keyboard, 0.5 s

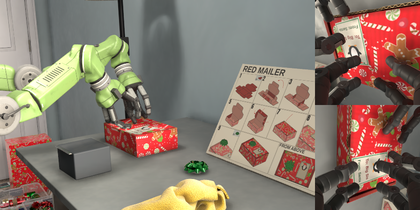R -105 299 1334, 44 81 38, 63 -58 51, 26, tips 18 -21 146, 18 21 147, -18 21 147, -18 -21 147. L -69 303 1415, 33 86 -38, -33 48 81, 36, tips 18 35 150, 18 -18 147, -18 -17 147, -18 18 147. Base. Camera 1169, -1 19 98, 100 5 0

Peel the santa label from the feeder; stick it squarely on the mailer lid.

R> d18 f9 w7 k18 j21 x1 L> a38 f11 w30 i3 q4 j1 x10 thumb 0 -17 -3
